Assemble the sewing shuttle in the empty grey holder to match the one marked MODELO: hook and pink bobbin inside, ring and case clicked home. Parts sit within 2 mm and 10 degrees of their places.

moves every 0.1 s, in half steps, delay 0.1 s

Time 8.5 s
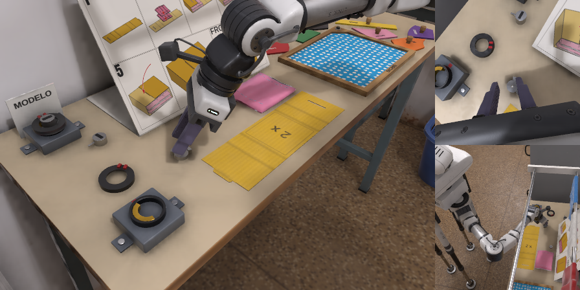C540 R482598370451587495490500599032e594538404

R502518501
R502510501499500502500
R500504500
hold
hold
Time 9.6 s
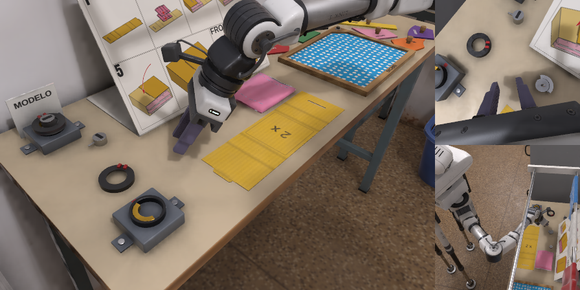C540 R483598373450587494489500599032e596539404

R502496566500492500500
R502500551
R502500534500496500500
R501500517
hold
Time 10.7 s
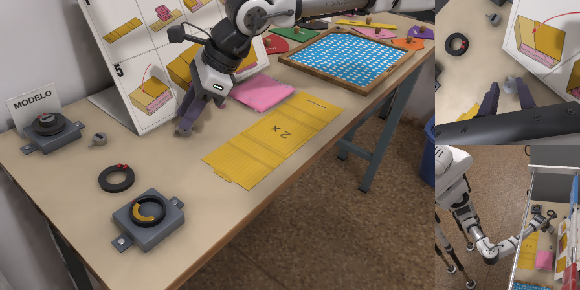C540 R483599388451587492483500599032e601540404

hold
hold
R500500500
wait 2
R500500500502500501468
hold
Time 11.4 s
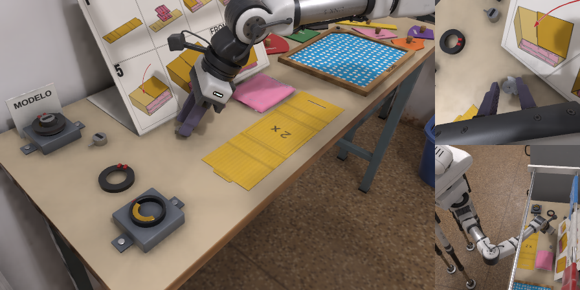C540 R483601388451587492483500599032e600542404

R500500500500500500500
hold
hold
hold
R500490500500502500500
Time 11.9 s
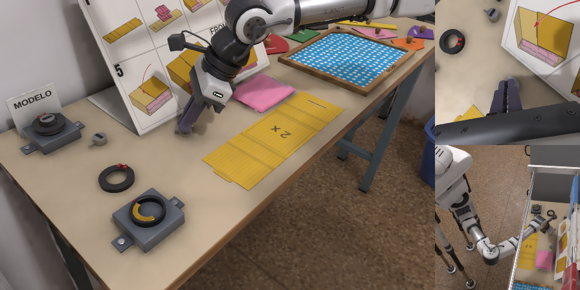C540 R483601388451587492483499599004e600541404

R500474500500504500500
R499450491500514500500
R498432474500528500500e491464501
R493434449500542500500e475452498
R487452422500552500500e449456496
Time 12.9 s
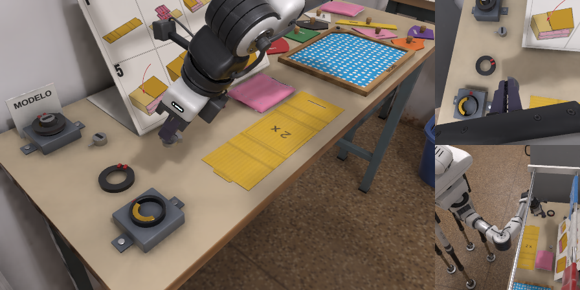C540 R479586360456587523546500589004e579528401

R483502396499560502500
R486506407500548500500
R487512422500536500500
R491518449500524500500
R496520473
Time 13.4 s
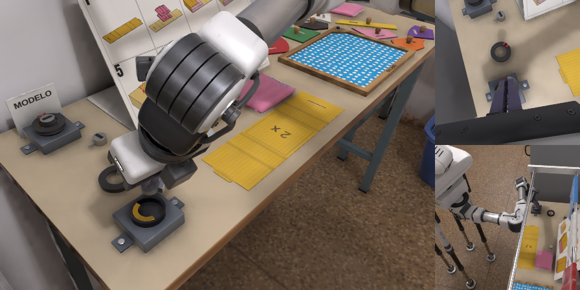C540 R475588337469587538579501562004e549529386

R499516491500504500500
hold
hold
hold
R501510498
R499518496
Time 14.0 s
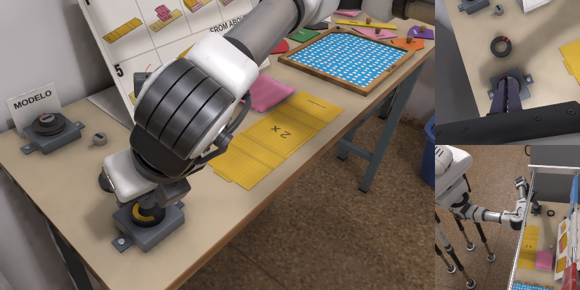C540 R474590335470587539581501559004e544531383

R499518496
R498512499
R500508500
R500510500
R500510500
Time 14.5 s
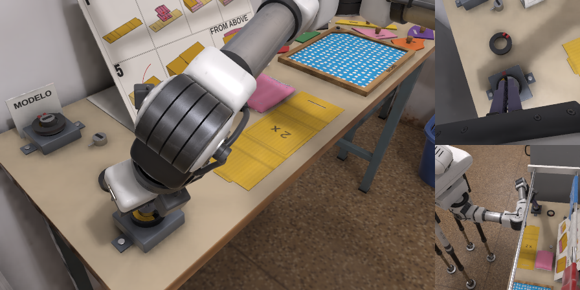C540 R474594334470587539581501559004e544533383

R500512500
hold
hold
hold
R500502500500500500534
hold
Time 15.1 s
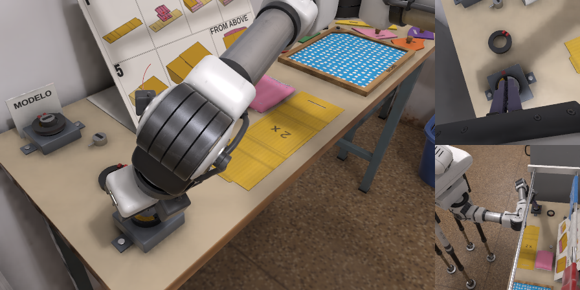C540 R474596334470587539581501559004e544534383

hold
hold
hold
hold
R501490503
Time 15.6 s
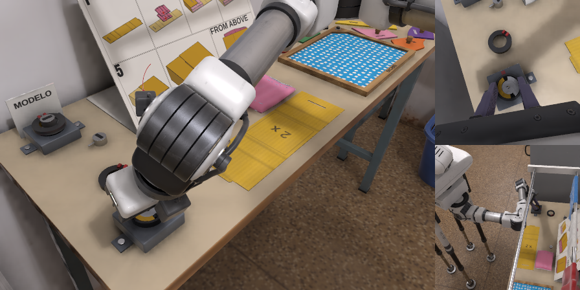C540 R474596334470587539581501559038e544534383

R504476508
R510468528
R518470556501498498500
R526478582501494498500
R534490597500492500500
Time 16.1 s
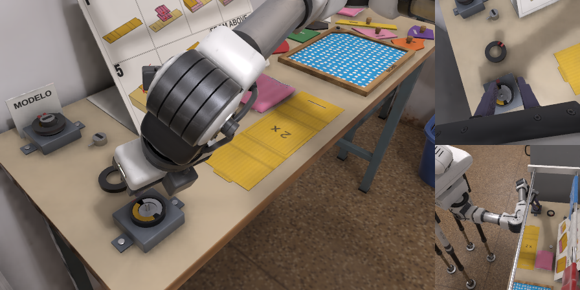C540 R477590342470587540580500560038e548531386

R536496604500492500500
R535500606500494500500
R535500606500492500500
R535502606498492499500
R535502606498492499500
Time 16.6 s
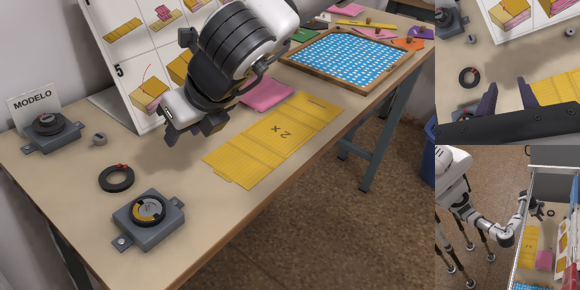C540 R486590368467587537576501565038e573529399

R535502606500492500500
R535500606500492500500
R535500606500492500500
R535504606500492500500
R536510604500492500500
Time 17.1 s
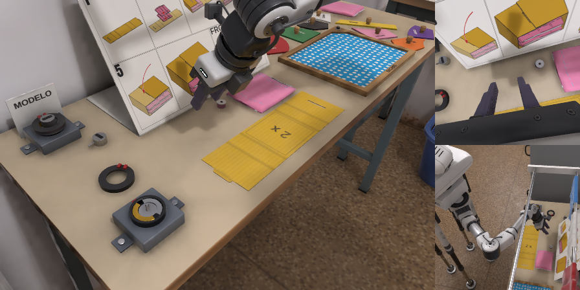C540 R495590395465587535571501571038e598529404

R531520592500494500500
R523536572500496500500
R513544544500496500500
R507540519
R503526505
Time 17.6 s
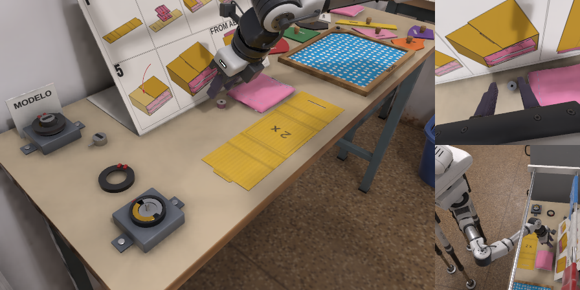C540 R501597413463587533567501574038e611533404

hold
hold
hold
R502512501
R503522503
R503526503
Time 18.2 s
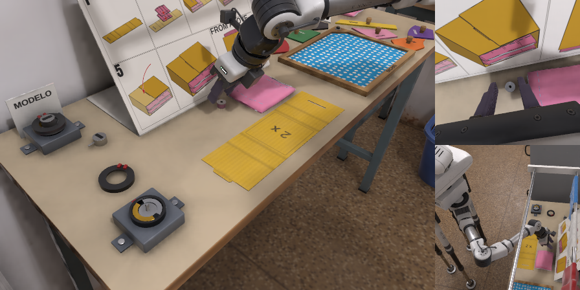C540 R502600413463587533567501574038e611535404

R502518501
hold
hold
hold
R500500500500500500462
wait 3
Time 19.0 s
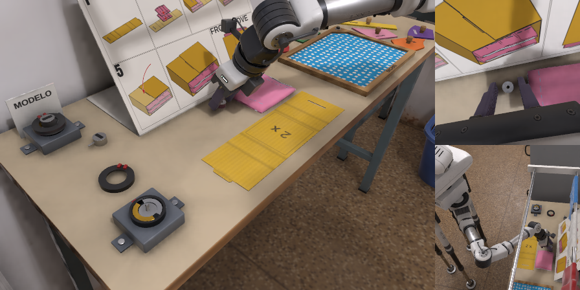C540 R502604414463587533567501574038e611537404

hold
hold
R500498500
R500482500
R499462497500498500500
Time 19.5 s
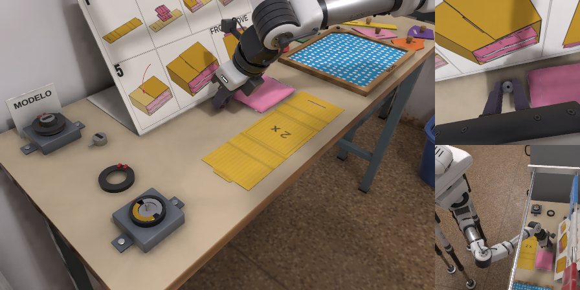C540 R502604414463587533567501574019e611537404

R493438481500496500500e498456499
R486428460500494500500e485454500
R475442429500492500500e468466500
R467466405500490500500e456478500
R463486392500490500500
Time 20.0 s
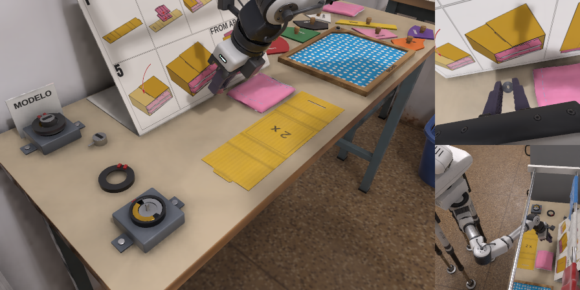C540 R499590406462587532564501576019e609529404

R462494389500488500500
R460496388500488500500
R461500387500488500500
R461500387500488500500
R462500389500488500500
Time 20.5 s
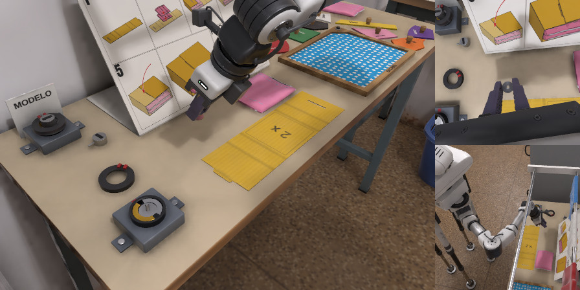C540 R490588378459587528557500582019e592527403

R462500389500488500500
R462500389500488500500
R462500389500488500500
R463502393500490500500
R469504408499492502500
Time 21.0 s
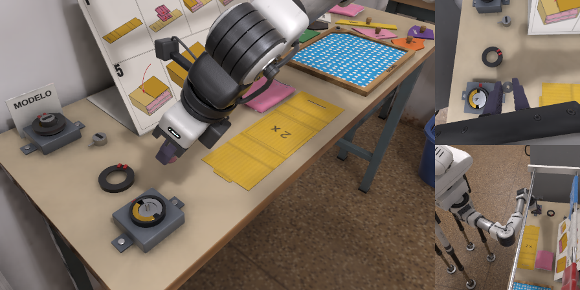C540 R480588350456587524548500588019e569528398

R475508427
R485512455500498500500
R493516477500498500500
hold
R499504497
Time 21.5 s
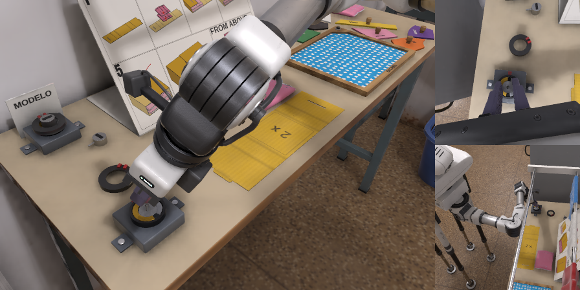C540 R474591334455587522544500590019e555530391

R500500500
hold
hold
R500502500
R500504500
R500506500
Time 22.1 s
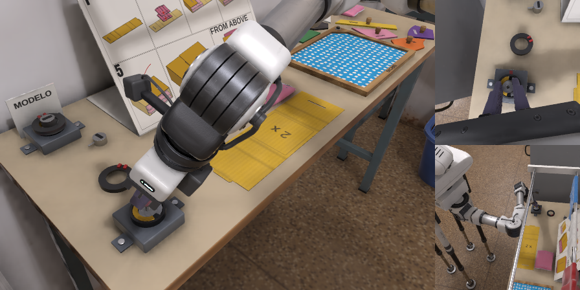C540 R474591334455587522544501590019e555530391

R500506500
R500506500
R500506500
R500508500
R500510500
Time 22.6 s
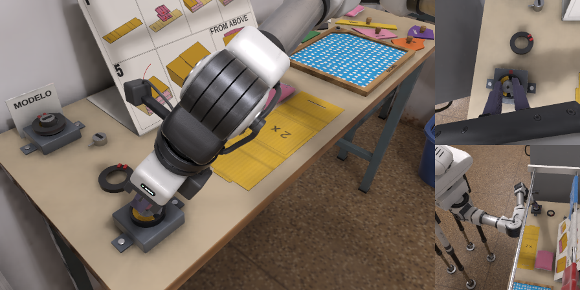C540 R474593334455587522544501590019e555531391

R500512500
R500512500
R500510500
R500506500
hold
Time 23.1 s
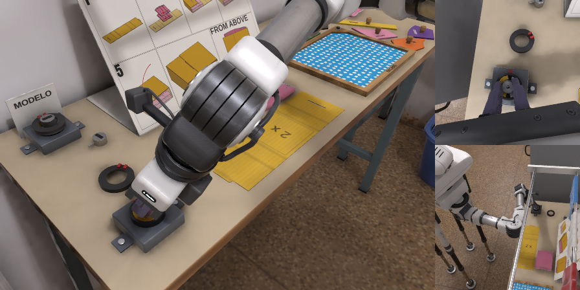C540 R474596334455587522544501590019e555533391

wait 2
R500500500500500500540
R500500500500500500540
R500500500500500500540
R500500500500500500540
R500500500500500500540
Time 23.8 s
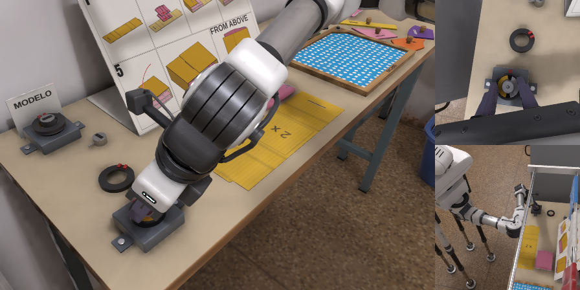C540 R474596334455587522544501590043e555533391

hold
hold
hold
R497492501
R496476507500502500500
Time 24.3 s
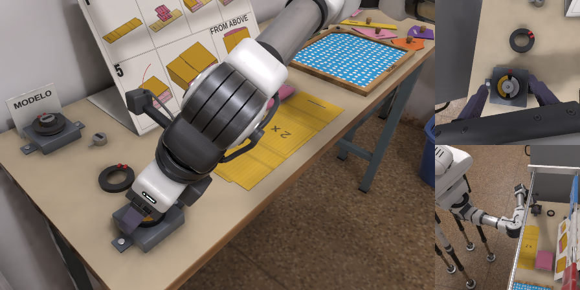C540 R474596334455587522544501590076e555533391

R482466524500510500500
R463468549500520500500
R445480573500528500500e490486493
R437496585500534500500
R441514580502536501500
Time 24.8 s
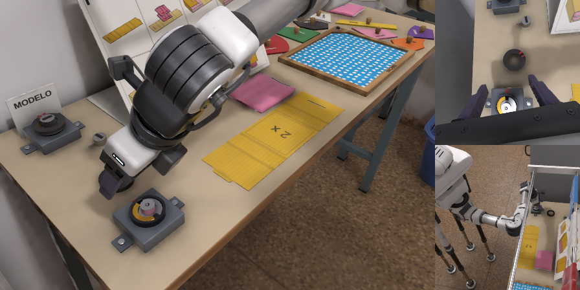C540 R466589345459587528557501582076e554530390

R453536562502530501500
R468544540502520501500
R486540518500512500500
R496526505
R500512500
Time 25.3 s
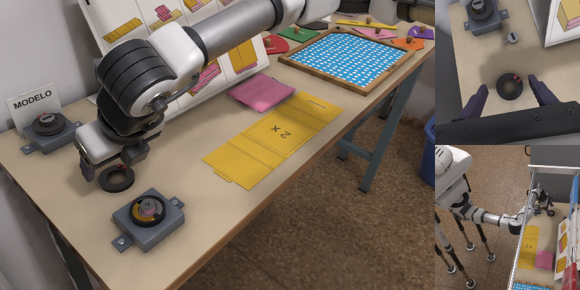C540 R457598357466587536572500569076e549534387

hold
hold
hold
R500510500
R500520500
R500524500
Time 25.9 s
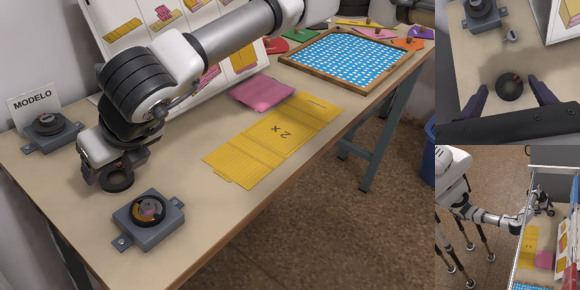C540 R457600357465587536572500569076e549535387

R500520500
R500514500
R500512500
hold
hold
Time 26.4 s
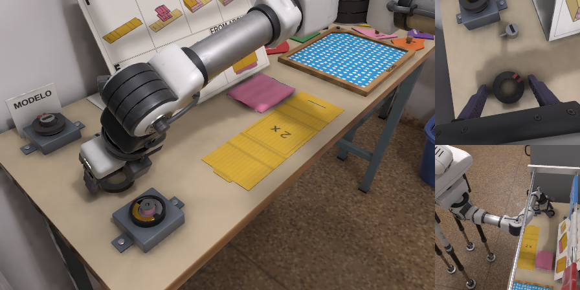C540 R457604357465587536572500569076e549537387

hold
R500500500500500500460
R500500500500500500460
R500500500500500500460
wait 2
R500500500500500500460
R500498500500500500490
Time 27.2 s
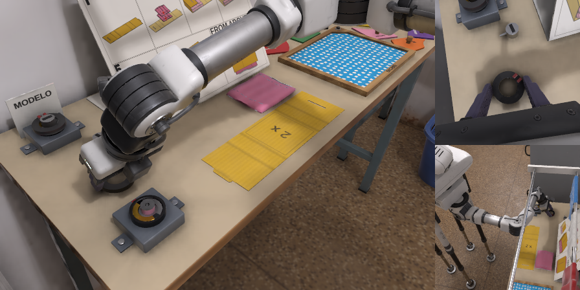C540 R457604357465587536572500569058e549538387

R500484500500496500490
R503466499500490500490
R507446492500474500500
R512438481500456500500
R523446468500442500500
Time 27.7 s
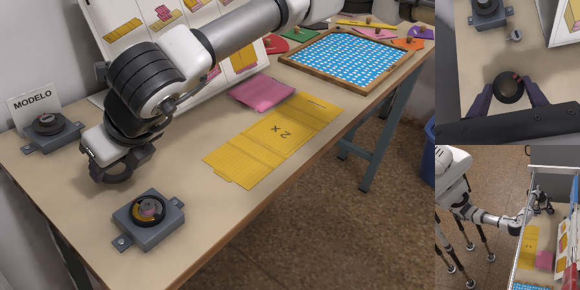C540 R458596355461587531563500578057e551534388

R533460456500436500500
R538478447498434499500
R539490443499436497500
R540500441499436497500
R542504442500438500500
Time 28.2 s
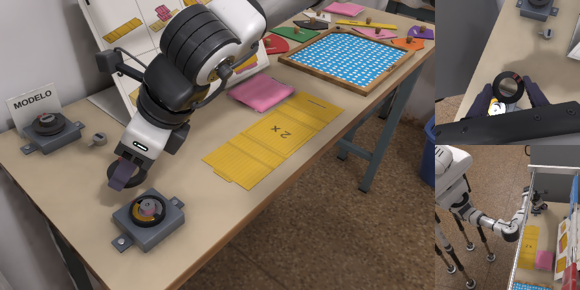C540 R466589343451587507513499599058e563529395

R537512449500448500500
R531520457498460499500
R517524474498476499500
R508522488500488500500
R503514497
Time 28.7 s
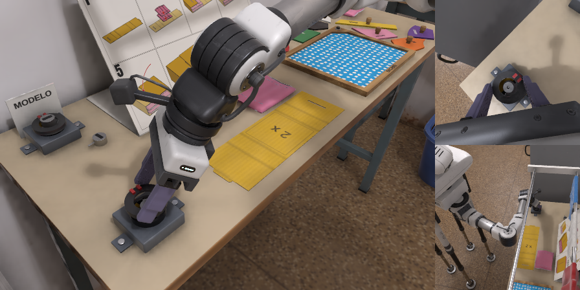C540 R473593333451587489477499597058e569532398

hold
hold
hold
R497502503498500499500
R497504503
hold
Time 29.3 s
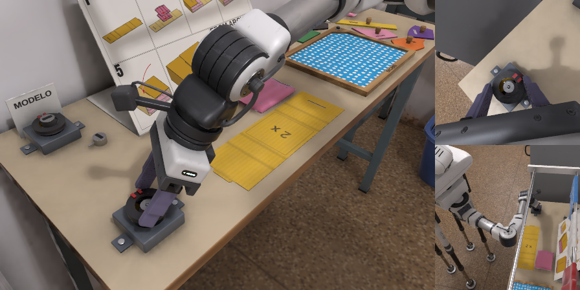C540 R473594333451587488476500597057e569533398

R500504500
R500506500
R500508500
R500510500
R500510500
